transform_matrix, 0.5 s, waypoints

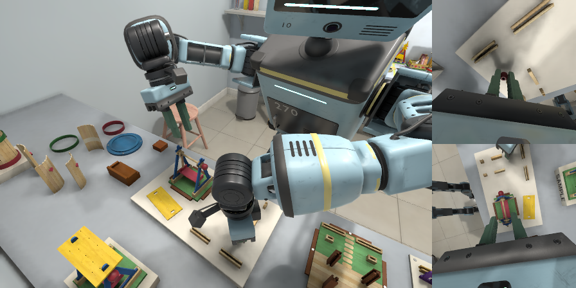R 529 -138 1016, -4 35 -94, 99 13 0, 30. L 557 99 845, -15 9 -98, -65 -76 2, 15. Base. Camera 784 217 1326, -57 -52 -64, -69 72 2
right matrix: -0.119 0.992 -0.044 0.529 0.929 0.127 0.347 -0.138 0.350 0.000 -0.937 1.016; gripper: 0.030
left matrix: 0.748 -0.647 -0.149 0.557 -0.640 -0.762 0.095 0.099 -0.175 0.025 -0.984 0.845; gripper: 0.015
base: 0.000 0.000 0.000

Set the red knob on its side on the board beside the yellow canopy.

left matrix: 0.510 -0.857 0.066 0.580 -0.804 -0.503 -0.316 0.038 0.304 0.108 -0.947 0.859; gripper: 0.013
